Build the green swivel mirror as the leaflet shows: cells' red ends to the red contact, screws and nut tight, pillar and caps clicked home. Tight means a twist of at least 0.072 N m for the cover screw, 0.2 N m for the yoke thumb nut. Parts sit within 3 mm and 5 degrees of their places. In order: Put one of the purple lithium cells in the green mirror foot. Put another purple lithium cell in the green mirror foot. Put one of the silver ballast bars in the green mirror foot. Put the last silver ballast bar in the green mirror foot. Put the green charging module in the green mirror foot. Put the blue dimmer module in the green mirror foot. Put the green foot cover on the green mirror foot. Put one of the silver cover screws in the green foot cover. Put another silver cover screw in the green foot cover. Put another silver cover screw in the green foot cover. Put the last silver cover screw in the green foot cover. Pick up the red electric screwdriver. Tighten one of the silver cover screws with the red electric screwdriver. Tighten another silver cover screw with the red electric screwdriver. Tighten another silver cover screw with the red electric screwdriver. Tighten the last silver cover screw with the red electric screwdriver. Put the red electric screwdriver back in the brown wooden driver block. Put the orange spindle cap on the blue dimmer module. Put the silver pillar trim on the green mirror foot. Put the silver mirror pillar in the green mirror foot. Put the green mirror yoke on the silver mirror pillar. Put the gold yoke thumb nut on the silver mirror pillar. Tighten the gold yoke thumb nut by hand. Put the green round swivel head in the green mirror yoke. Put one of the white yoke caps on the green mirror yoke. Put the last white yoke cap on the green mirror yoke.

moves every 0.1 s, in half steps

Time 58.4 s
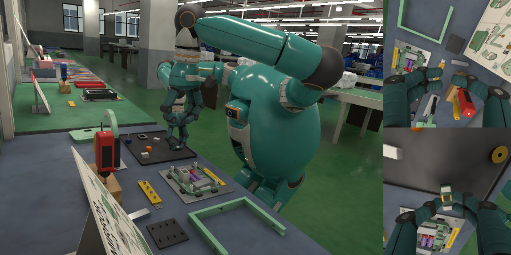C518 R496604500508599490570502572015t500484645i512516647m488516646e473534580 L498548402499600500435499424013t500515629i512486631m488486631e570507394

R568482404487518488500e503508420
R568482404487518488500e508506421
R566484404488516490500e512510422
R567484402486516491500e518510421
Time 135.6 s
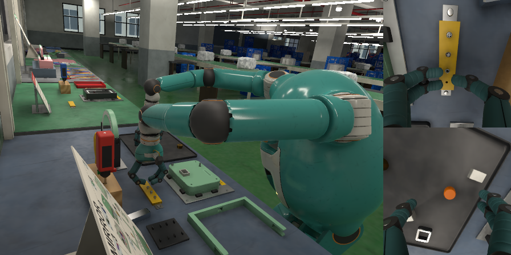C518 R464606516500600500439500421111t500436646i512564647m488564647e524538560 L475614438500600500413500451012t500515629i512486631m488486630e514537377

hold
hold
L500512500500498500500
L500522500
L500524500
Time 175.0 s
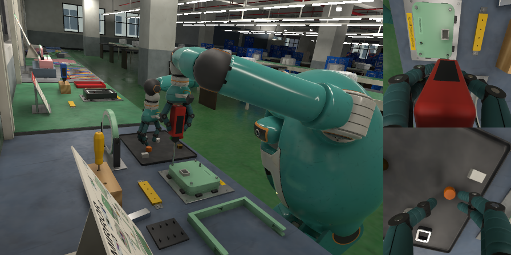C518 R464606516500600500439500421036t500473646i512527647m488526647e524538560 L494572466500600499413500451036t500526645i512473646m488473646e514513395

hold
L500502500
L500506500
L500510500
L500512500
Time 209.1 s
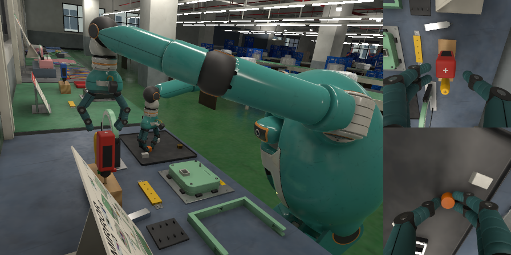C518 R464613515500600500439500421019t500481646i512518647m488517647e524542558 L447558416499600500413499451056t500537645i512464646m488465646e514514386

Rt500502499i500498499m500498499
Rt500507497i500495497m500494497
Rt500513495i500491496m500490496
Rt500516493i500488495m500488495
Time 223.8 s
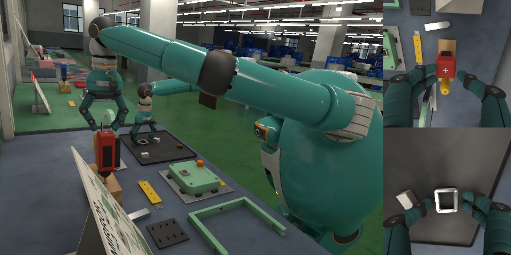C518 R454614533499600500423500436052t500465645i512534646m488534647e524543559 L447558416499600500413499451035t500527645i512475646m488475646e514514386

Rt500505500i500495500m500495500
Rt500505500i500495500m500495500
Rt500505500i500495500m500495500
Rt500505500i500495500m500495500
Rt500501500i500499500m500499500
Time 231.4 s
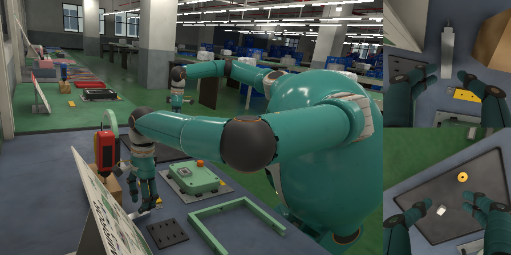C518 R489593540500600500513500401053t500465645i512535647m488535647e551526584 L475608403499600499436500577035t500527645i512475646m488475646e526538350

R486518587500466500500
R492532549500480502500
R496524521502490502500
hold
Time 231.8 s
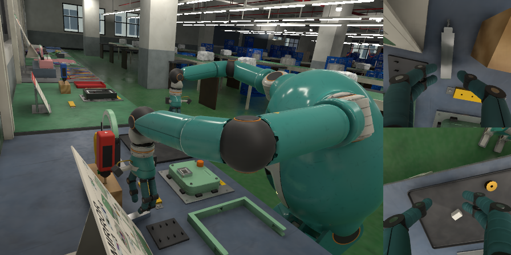C518 R486598557499600500535500406053t500464645i512535647m488535647e555527586 L475608403499600499436500577035t500527645i512475646m488475646e526538350

hold
R500500498
hold
hold
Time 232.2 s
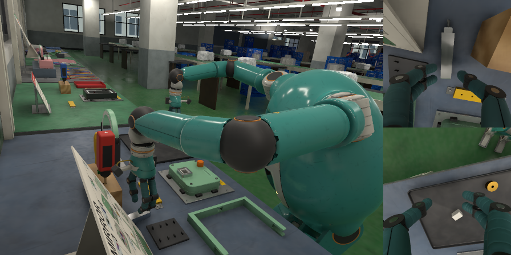C518 R486598557499600500536501407053t500464645i512535647m488535647e555527586 L475608403499600499436500577035t500527645i512475646m488475646e526538350

L502510500502500500500
L504520499
L504528499
L502530500
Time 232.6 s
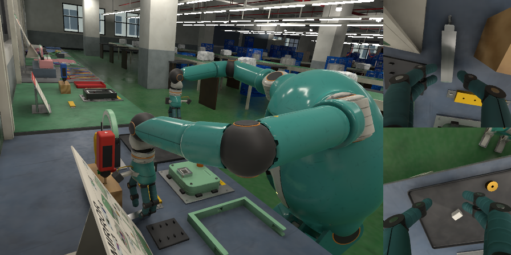C518 R486598557499600501536501407053t500464645i512535647m488535647e555527586 L475611403500600500436500577035t500527645i512475646m488475646e526540350

L500528500
L500522500
L500512500
hold
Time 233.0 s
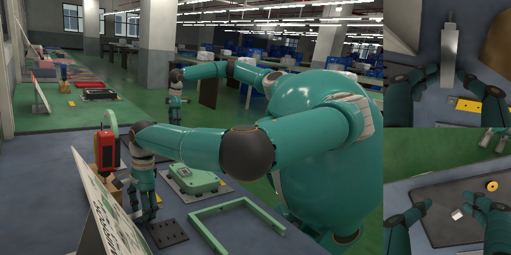C518 R486598557499600500536501407053t500464645i512535647m488535647e555527586 L475616403500600500436500577035t500527645i512475646m488475646e526542350

hold
Lt500496500i500504500m500503500
Lt500495500m500504500
Lt500495500i500505500
Lt500495500i500504500m500504500
Lt500495500i500504500m500504500
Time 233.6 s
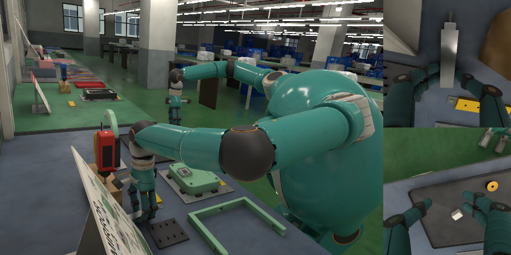C518 R486598557499600500536501407053t500464645i512535647m488535647e555527586 L475616403500600500436500577026t500522645i512479646m488478646e526542350

Lt500495500i500504500m500504500
Lt500500499i500505500m500504500
Lt500495498i500503499m500503499
Lt500485494i500510496m500510497
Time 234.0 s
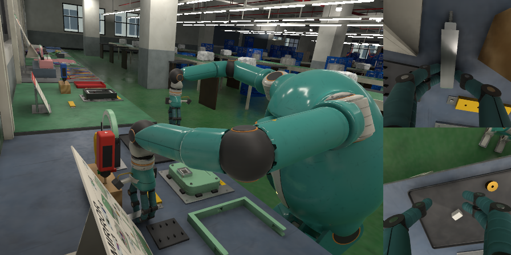C518 R486598557499600501536501407053t500464645i512535647m488535647e555527586 L475616403500600500436500577021t500520645i512482647m488482646e526542350

Lt500475489i500517493m500516494
Lt500474487i500519492m500519492
Li500520492m500520492
hold
hold
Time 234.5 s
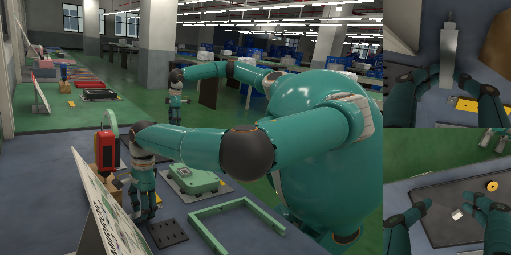C518 R486598557499600500536501407053t500464645i512535647m488535647e555527586 L475616403500600500436500577018t500517645i512482646m488482646e526542350

L505494503500510500500t500476488
L508490507500520500500
L510492508500526500500e498488500
L512496510500532500500
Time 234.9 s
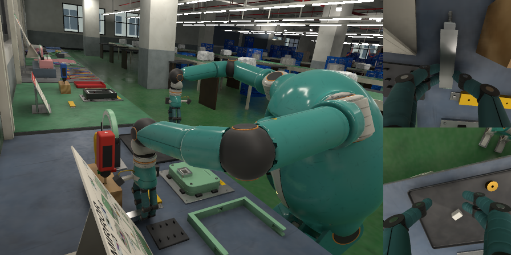C518 R486598557499600500536501407053t500464645i512535647m488535647e555527586 L477615404500600500444500583018t500517645i512482646m488482646e526541350

L513498512500536500500
L512500510500534500500
L512504508500530500500
L509510506500522500500
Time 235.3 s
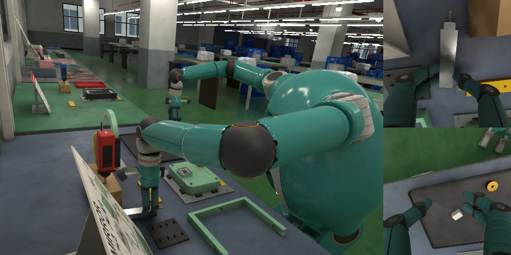C518 R486598557499600500536501407053t500464645i512535647m488535647e555527586 L479615406500600501467499594018t500517645i512482646m488482646e526540350

L505508505500512500500
L502502502
hold
hold
L500500500t500487495i500511496m500511496
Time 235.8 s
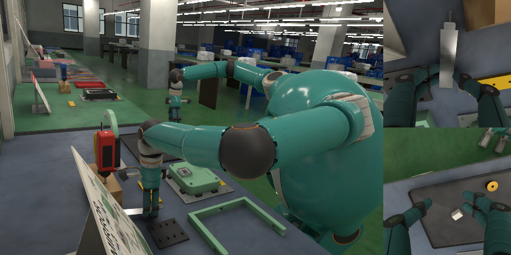C518 R486598557499600501536501407053t500464645i512535647m488535647e555527586 L480616407500600501475499597018t500517645i512482646m488482646e526541350

Lt500501500i500501500m500501500
Lt500501500i500499500m500499500
Lt500502500i500497500m500497500
Lt500502500i500496500m500496500
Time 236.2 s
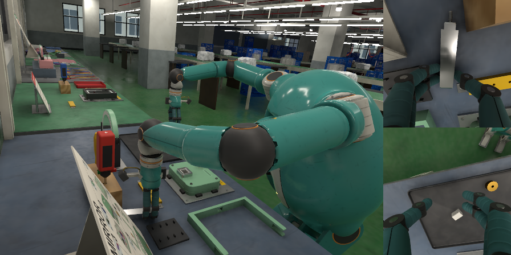C518 R486598557499600501535501407053t500464645i512535647m488535647e555527586 L480616407500600501474499597023t500520645i512480647m488480646e526541350

Lt500506500i500494500m500494500
Lt500506500m500496500
Li500497500
hold
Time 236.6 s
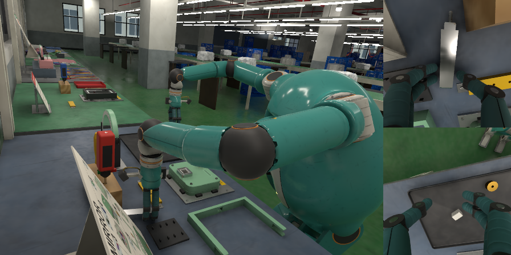C518 R486598557499600500536501407053t500464645i512535647m488535647e555527586 L480616407500600501474499597033t500525645i512475647m488475647e526541350

hold
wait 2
L493498497
L480498494
L468498493
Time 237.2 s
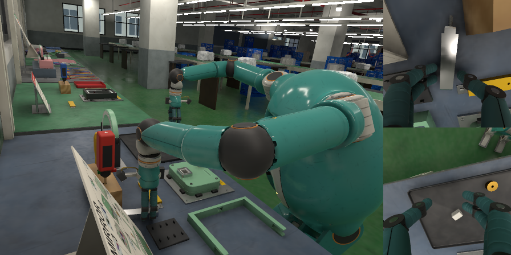C518 R486598557499600500536501407053t500464645i512535647m488535647e555527586 L479616406500600501474499597034t500526645i512475647m488475646e526541350

L457500491
L455500489
L463502489
L476502493
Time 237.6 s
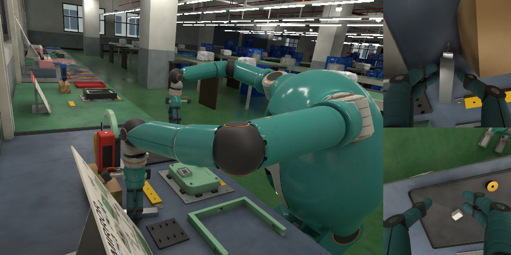C518 R486598557499600501536501407053t500464645i512535647m488535647e555527586 L470616404500600501474499597034t500526645i512475647m488475646e523542354

hold
hold
L500500500
hold
Lt500496500i500505500m500505500
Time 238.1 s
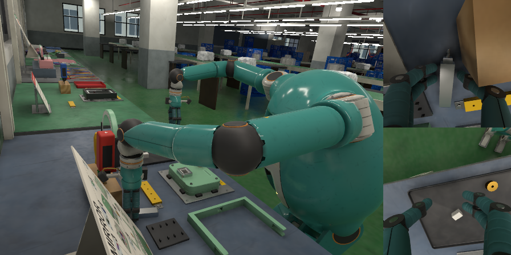C518 R486598557499600500536501407053t500464645i512535647m488535647e555527586 L468616404500600501475499597034t500526645i512474647m488475646e523542355

hold
Lt500496500i500505500m500505500
Lt500496500i500505500m500505500
Lt500496500i500505500m500505500
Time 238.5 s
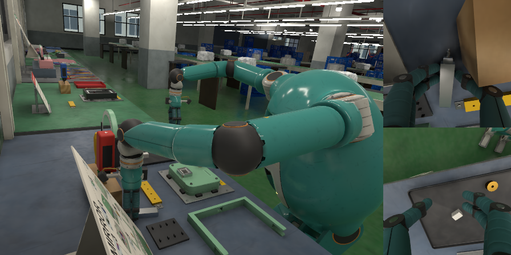C518 R486598557499600500536501407053t500464645i512535647m488535647e555527586 L468616404500600501474499597026t500522645i512479647m488480646e523542355

Lt500496500i500505500m500505500
Lt500499500i500501500m500501500
Lt500491496i500507497m500508497
Lt500481492i500515494m500515494
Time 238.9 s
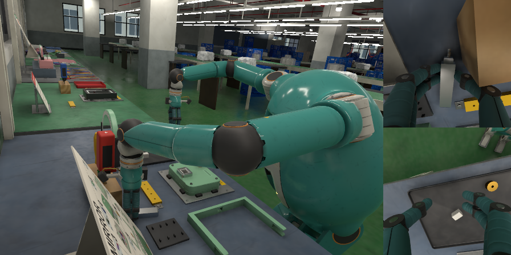C518 R486598557499600501535501407053t500464645i512535647m488535647e555527586 L468616404500600501474499597020t500519645i512483647m488482647e523542355

Lt500474487i500520491m500520491
hold
Li500520492m500520492
Lt500476489
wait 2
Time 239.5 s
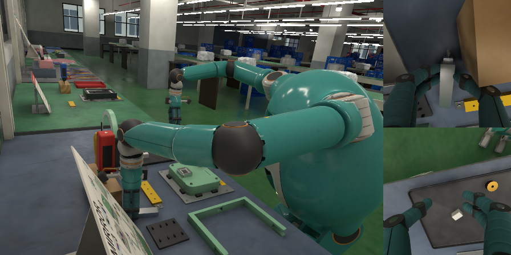C518 R486598557499600500536501407053t500464645i512535647m488535647e555527586 L468616404500600501475499597018t500518644i512483646m488483646e523542355

Rt500505500i500495500m500495500 L500476500
L500448500
Rt500505500i500495500m500495500 L498414500
Rt500505500i500495500m500495500 L502390502498500500500
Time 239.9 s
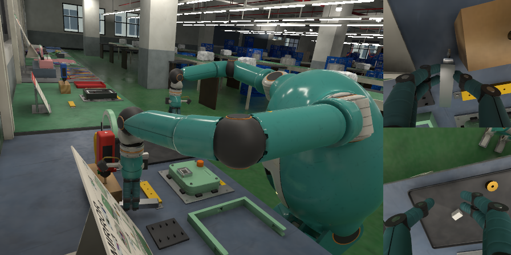C518 R486598557499600500536501407045t500468645i512531647m488531647e555527586 L468608404500600501475499597018t500518644i512483646m488483646e523537354

Rt500503499i500497499m500497499 L508382517498502509500
Rt500502500i500497500m500497500 L516392537496502519500
Rt500503500i500498500m500498500 L528420572490502539500
Rt500499500i500501500m500501500 L538456600486502558500
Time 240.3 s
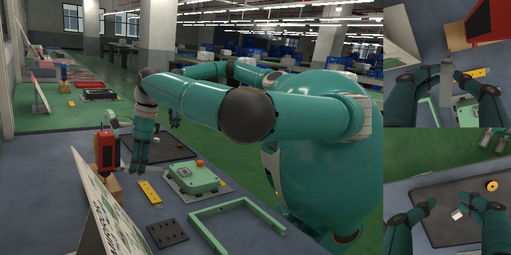C518 R486598557499600501536501407037t500472645i512527647m488527647e555527586 L471583412482598496476499597018t500518644i512483646m488483646e524525353

Rt500503500i500497500m500497500 L539480616485502566500e472478553
Rt500499500i500499500m500499500 L534486624486502568500
L522488624486502568500
Ri500501500m500501500 L509490627486502570500e455508655
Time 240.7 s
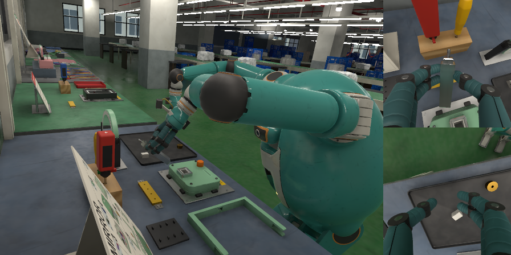C518 R486598557499600501535501407035t500473645i512526646m488526646e555527586 L477579435441580488478499598018t500518644i512483646m488483646e516523372

L496490628484502571500e473484682
L486490626485502573500e498464703
Re500494498 L476492620484502571500e528464709
L472494610485502565500e552484696
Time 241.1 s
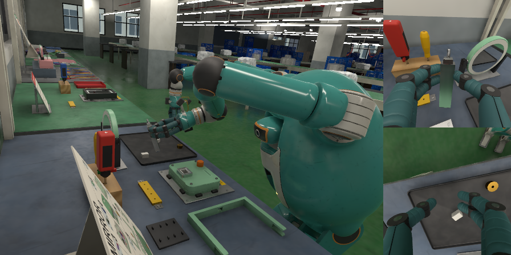C518 R486598557499600501536501407037t500472645i512527646m488527646e554527586 L474576466406529482481499598018t500518644i512483646m488483646e515518415

L474490587490502551500e553506646
L480496559493500534500e543520595
L488496529495500517500e524510546
hold
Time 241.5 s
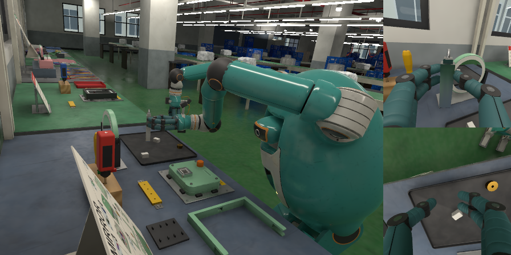C518 R486598557499600501536501407037t500472645i512527647m488527646e555526586 L470574480402500482482500598018t500518644i512483646m488483646e524520438

hold
L500500498
B499500501
B492497509
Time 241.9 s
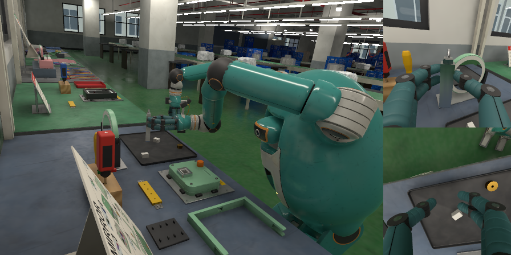C518 R486598557499600500536501407037t500472645i512527647m488527646e555526586 L469574480402500482482500598018t500518644i512483646m488483646e525520438

B480492524
B466487540
B455483553
B449480560
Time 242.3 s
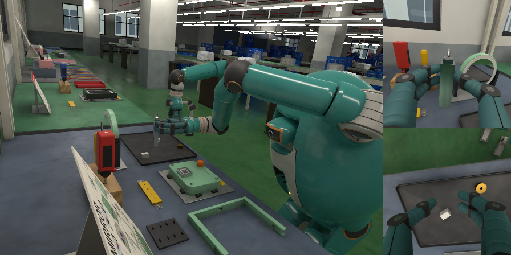C518 R488598550500600500544501410037t500472645i512527647m488527646e553526584 L478574472404500473473500596018t500518644i512483646m488483646e540520434

B448479562
Lt500477489m500521491 B450479560
B457482553
B467487540
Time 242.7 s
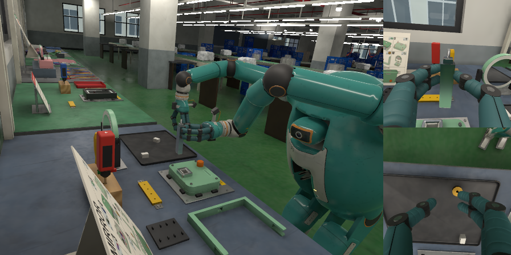C518 R496598536499600500561501421037t500472645i512527647m488527646e552526583 L502573457411500455455500589018t500518644i512483646m488483646e566520433

B480492524
B493497509
hold
hold
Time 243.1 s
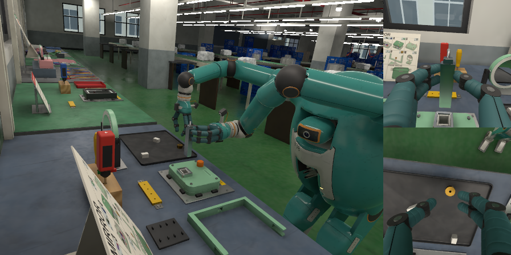C518 R498598533499600500565501424037t500472645i512527647m488527646e552526582 L507573454413500451451500587018t500518644i512483646m488483646e572520433

hold
hold
hold
hold
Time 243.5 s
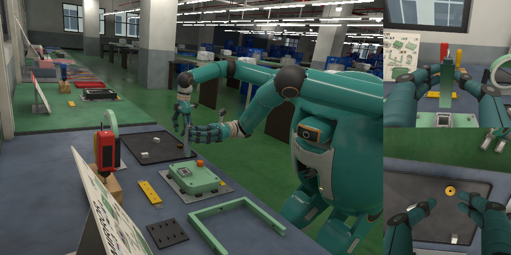C518 R497598532499600500564501424037t500472645i512527647m488527646e552526582 L507574454413500451451500587018t500518644i512483646m488483646e572520433

L502524498e501512514
L503546495e503522524
L502554498e501534522
L500548498
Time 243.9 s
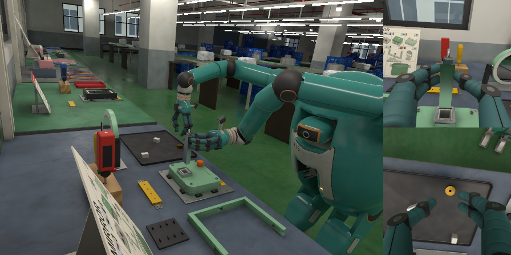C518 R497598532499600500564501424037t500472645i512527647m488527646e552526582 L507580453413500451451500587018t500518644i512483646m488483646e573524437

L500530498
L500506500
hold
hold
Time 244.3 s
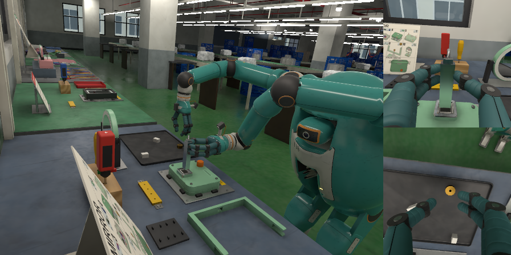C518 R497598532499600500564501424037t500472645i512527647m488527646e552526582 L507585453413500451451500587018t500518644i512483646m488483646e572527437

L496510501
L494516499500498500500
hold
L500502500
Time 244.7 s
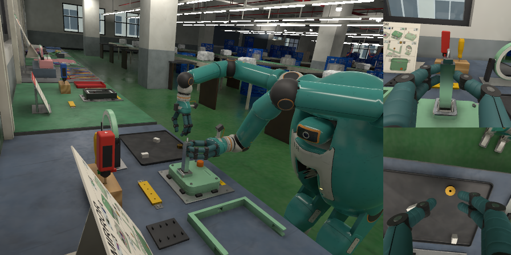C518 R497598532499600500564501424037t500472645i512527647m488527646e552526582 L506588453414500450450500586018t500518644i512483646m488483646e572530438

hold
hold
L500500502500500502500
hold
hold
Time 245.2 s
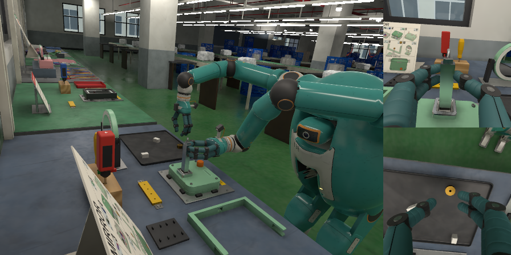C518 R497598532499600500564501424037t500472645i512527647m488527646e552526582 L506588453414500450450499586018t500518644i512483646m488483646e573530438

L500500500
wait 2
L500502500
L500506500
L500510500
L500512500
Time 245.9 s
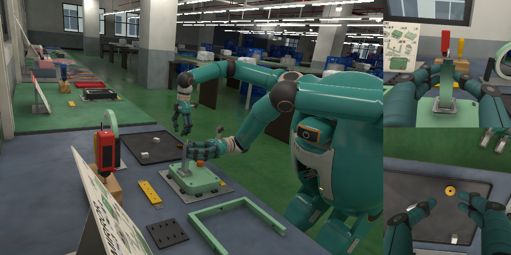C518 R497598532499600500564501424037t500472645i512527647m488527646e552526582 L506589454414500450450499586018t500518644i512483646m488483646e573531438

L500510500
L500510500
L498510500
L498510500
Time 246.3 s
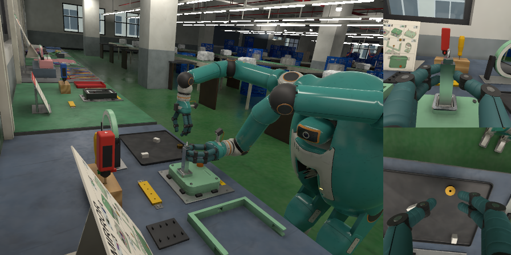C518 R497598532499600500564501424037t500472645i512527647m488527646e552526582 L506592454414499450450499586018t500518644i512483646m488483646e573533439

L500510500
L500510500
L500510500
L500510500
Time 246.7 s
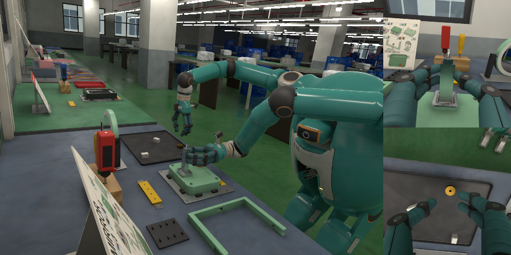C518 R497598532499600500564501424037t500472645i512527647m488527646e552526582 L506594454414500450450500586018t500518644i512483646m488483646e573535439

L500508500
L500508500
L500510500
L500512500
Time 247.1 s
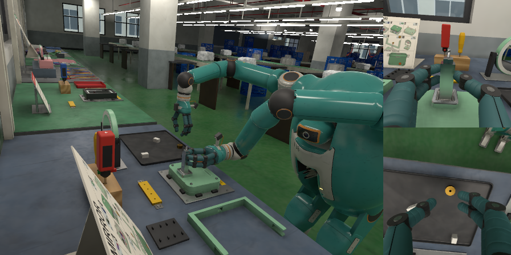C518 R497598532499600500564501424037t500472645i512527647m488527646e552526582 L506595454414499450450499586018t500518644i512483646m488483646e573537439

L500512500
L500516500
L500518502502500498500
hold
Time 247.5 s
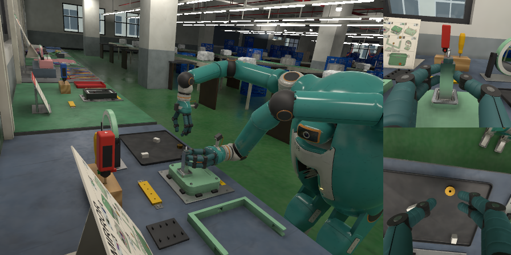C518 R497598532499600500564501424037t500472645i512527647m488527646e552526582 L506596453414498449449499586018t500518644i512483646m488483646e573538440

hold
hold
L500508502t500483493i500516494m500516494
L500504502t500494498i500505498m500506498
L500502502t500501500i500499500m500499500
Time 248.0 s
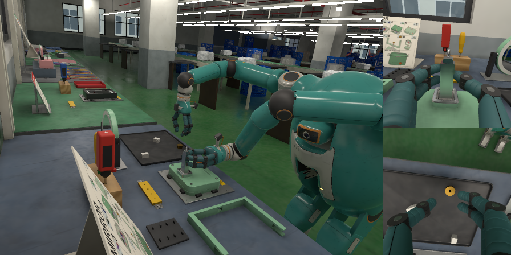C518 R497598532499600500564501424037t500472645i512527647m488527646e552527582 L506596453414499449449499586019t500518644i512483646m488482646e573538439

L500498500t500502500i500498500m500498500
L500478500t500503500i500497500m500497500
L500448500t500504500i500497500m500497500
L500412500t500506500i500494500m500494500
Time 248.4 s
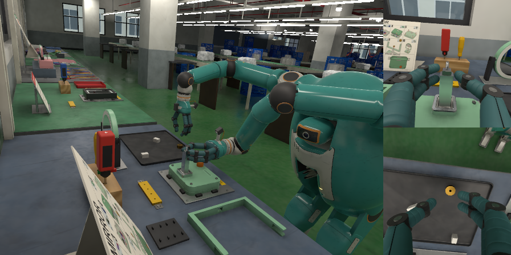C518 R497598532499600500564501424037t500472645i512527647m488527646e552526582 L506588454414500450450499586027t500522645i512479647m488478647e573532438

L508398498505500493500m500495500e507390492
L545444482520500467500t500503501e508382461
L582504462534500440500t500502501e504398405
L575542437543498423500
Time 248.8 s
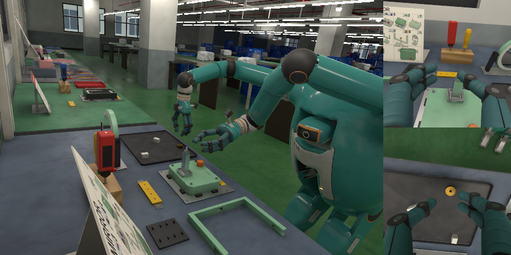C518 R497598533499600500564501424037t500472645i512527647m488527646e552526582 L518581448419535453450500586036t500527645i512474647m488474647e574509427

L548556418548498418500
L527562404550500416500
L515564399550500416500e538528320
L507564398548500420500
